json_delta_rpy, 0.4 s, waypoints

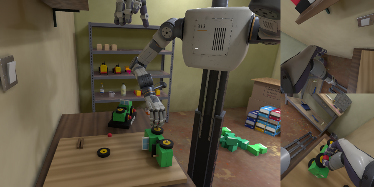R 300 -149 951, 5 9 -99, 52 85 10, 15, tips 16 31 124, 21 59 126, 4 61 125, -13 55 122, -28 57 109. L 620 -80 1386, 0 0 -100, -100 0 0, 96, tips 15 12 123, 21 -106 124, 4 -106 125, -13 -107 122, -28 -104 102. Base. Camera 1033 210 1351, -80 -51 -30, -55 84 3

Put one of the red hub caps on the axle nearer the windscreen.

{"right": {"position": {"x": 0.1, "y": -0.2, "z": -6.8}, "grip": 0.01, "thumb": {"thumb_x": 0.8, "thumb_y": 11.0, "thumb_z": -3.0}, "index": {"index_x": -0.6, "index_y": -6.7, "index_z": -2.1}, "middle": {"middle_x": 0.7, "middle_y": -4.5, "middle_z": -1.7}, "ring": {"ring_x": 0.0, "ring_y": -0.1, "ring_z": -0.1}, "little": {"little_x": 0.2, "little_y": 0.7, "little_z": 0.0}}, "base": {"forward": -0.2, "left": -0.3, "turn_left": 0.0}}
